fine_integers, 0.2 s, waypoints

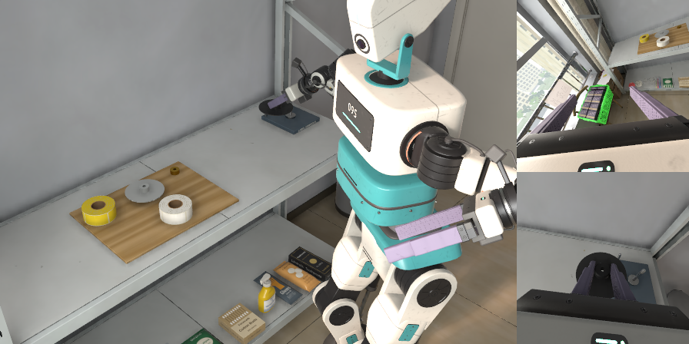R 104 -703 880, 39 -67 -63, -86 -50 0, 37. L 274 472 1226, 79 -35 -50, -57 -73 -39, 128. Base. Camera 727 1168 1904, -24 -80 -56, -96 29 0
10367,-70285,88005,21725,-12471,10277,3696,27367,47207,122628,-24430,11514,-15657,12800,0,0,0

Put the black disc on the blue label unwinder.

6166,-74405,87910,21797,-12365,10311,2775,27259,47306,122701,-24430,11513,-15658,12800,-19,1,-2
